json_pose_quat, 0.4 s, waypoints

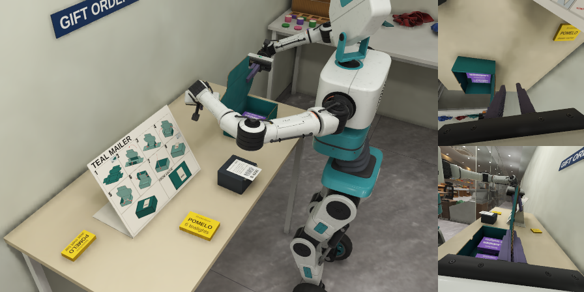R 528 -143 183, 3 98 -17, 100 -2 3, 2. L 574 166 192, 25 -66 -71, 94 35 0, 30. Base. Camera -133 1454 1135, 35 -70 -62, -89 -45 0
{"right": {"position": [0.528, -0.143, 0.183], "rotation": [0.440, -0.541, -0.543, -0.468], "gripper": 0.002}, "left": {"position": [0.574, 0.166, 0.192], "rotation": [0.312, 0.526, 0.761, -0.218], "gripper": 0.030}, "base": [0.000, 0.000, 0.000]}

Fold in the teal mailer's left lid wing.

{"right": {"gripper": 0.000}, "left": {"position": [0.544, 0.134, 0.182], "rotation": [0.299, 0.568, 0.730, -0.234], "gripper": 0.060}}
